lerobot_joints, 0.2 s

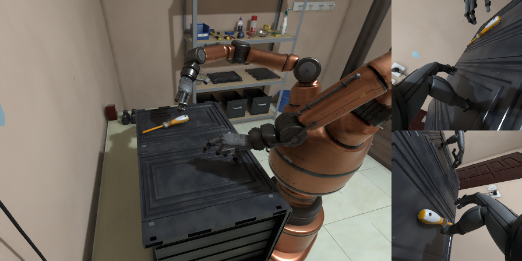R joints 37 69 78 76 -60 45 -58, 648 -87 385, 45 12 -89, 19 95 23, 59, tips 13 5 106, 20 78 106, 5 76 105, -8 34 55. L joints 20 30 13 114 -38 -19 -3, 574 166 344, 37 -16 -91, -84 37 -41, 81, tips 14 7 104, 20 -89 104, 5 -89 105, -9 -33 55. Torso joints 287. Camera 776 612 788, -21 -78 -59, -97 26 1
{"right_j1.pos": 37.2, "right_j2.pos": 68.9, "right_j3.pos": 77.8, "right_j4.pos": 76.1, "right_j5.pos": -59.8, "right_j6.pos": 44.5, "right_j7.pos": -57.6, "right_grip.pos": 74, "right_thumb_x.pos": 12.8, "right_thumb_y.pos": 4.8, "right_thumb_z.pos": 105.5, "right_index_x.pos": 19.6, "right_index_y.pos": 77.6, "right_index_z.pos": 105.8, "right_middle_x.pos": 5.3, "right_middle_y.pos": 75.9, "right_middle_z.pos": 105.5, "right_ring_x.pos": -8.3, "right_ring_y.pos": 33.8, "right_ring_z.pos": 54.7, "left_j1.pos": 19.7, "left_j2.pos": 29.9, "left_j3.pos": 13.4, "left_j4.pos": 114.0, "left_j5.pos": -38.4, "left_j6.pos": -19.2, "left_j7.pos": -2.9, "left_grip.pos": 100, "left_thumb_x.pos": 13.7, "left_thumb_y.pos": 6.8, "left_thumb_z.pos": 103.5, "left_index_x.pos": 19.7, "left_index_y.pos": -88.9, "left_index_z.pos": 104.3, "left_middle_x.pos": 5.3, "left_middle_y.pos": -89.5, "left_middle_z.pos": 105.3, "left_ring_x.pos": -8.7, "left_ring_y.pos": -33.4, "left_ring_z.pos": 55.4, "t1.pos": 287.3}

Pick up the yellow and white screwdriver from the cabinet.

{"right_j1.pos": 29.2, "right_j2.pos": 73.7, "right_j3.pos": 80.3, "right_j4.pos": 59.4, "right_j5.pos": -56.5, "right_j6.pos": 59.1, "right_j7.pos": -79.3, "right_grip.pos": 69, "right_thumb_x.pos": 12.8, "right_thumb_y.pos": 9.8, "right_thumb_z.pos": 105.5, "right_index_x.pos": 19.6, "right_index_y.pos": 74.6, "right_index_z.pos": 105.8, "right_middle_x.pos": 5.3, "right_middle_y.pos": 70.9, "right_middle_z.pos": 104.5, "right_ring_x.pos": -8.3, "right_ring_y.pos": 33.8, "right_ring_z.pos": 55.2, "left_j1.pos": 19.8, "left_j2.pos": 30.2, "left_j3.pos": 13.3, "left_j4.pos": 114.0, "left_j5.pos": -38.4, "left_j6.pos": -19.6, "left_j7.pos": -3.0, "left_grip.pos": 100, "left_thumb_x.pos": 14.5, "left_thumb_y.pos": 5.7, "left_thumb_z.pos": 103.8, "left_index_x.pos": 19.8, "left_index_y.pos": -89.0, "left_index_z.pos": 104.3, "left_middle_x.pos": 5.4, "left_middle_y.pos": -89.5, "left_middle_z.pos": 105.3, "left_ring_x.pos": -8.7, "left_ring_y.pos": -33.4, "left_ring_z.pos": 55.3, "t1.pos": 287.3}
